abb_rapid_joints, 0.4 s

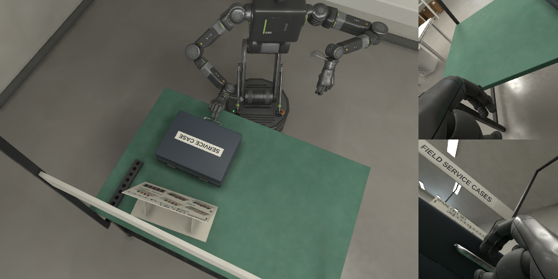R joints 27 51 -68 100 -63 -80 116, 514 -334 882, 84 -36 -41, 38 -16 91, 24, tips 15 27 125, 24 67 126, 6 66 125, -10 40 66, -21 39 60. L joints 70 75 -66 138 59 -71 58, 381 235 1003, 1 -7 -100, -99 14 -2, 27, tips 15 -26 124, 23 -67 125, 6 -68 125, -10 -41 66, -22 -39 59. Torso joints 312. Base. Camera 1484 -318 2564, -44 -2 -90, -3 100 -1
T_ROB_R: MoveAbsJ [27.3,50.7,-68.5,99.9,-62.9,-80.4,115.9], vmax, fine, tool0;
T_ROB_R: g_MoveTo 24.1;
T_ROB_R: Set_thumb [15.3,27.4,124.8];
T_ROB_R: Set_index [24.0,66.5,125.6];
T_ROB_R: Set_middle [6.2,66.5,125.1];
T_ROB_R: Set_ring [-9.8,40.1,65.9];
T_ROB_R: Set_little [-21.0,39.5,59.6];
T_ROB_L: MoveAbsJ [69.9,74.5,-65.9,137.8,58.9,-71.3,58.4], vmax, fine, tool0;
T_ROB_L: g_MoveTo 26.5;
T_ROB_L: Set_thumb [14.9,-25.8,124.1];
T_ROB_L: Set_index [23.4,-67.0,125.2];
T_ROB_L: Set_middle [6.3,-67.7,125.0];
T_ROB_L: Set_ring [-9.7,-40.6,65.7];
T_ROB_L: Set_little [-21.6,-39.4,59.2];
Set_torso [312.3];
Set_base [0.0,0.0,0.0];

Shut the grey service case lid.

T_ROB_R: MoveAbsJ [24.9,52.4,-68.4,106.6,-63.6,-83.8,112.6], vmax, fine, tool0;
T_ROB_R: Set_thumb [15.3,27.5,124.8];
T_ROB_R: Set_index [24.4,66.4,125.5];
T_ROB_R: Set_middle [7.0,66.1,124.7];
T_ROB_R: Set_ring [-9.8,40.3,66.0];
T_ROB_R: Set_little [-21.4,39.3,58.9];
T_ROB_L: Set_thumb [14.9,-25.9,124.1];
T_ROB_L: Set_index [23.4,-66.9,125.3];
T_ROB_L: Set_middle [6.1,-68.3,124.7];
T_ROB_L: Set_ring [-9.7,-40.6,65.8];
T_ROB_L: Set_little [-21.4,-39.4,59.2];
Set_base [0.0,0.2,0.0];
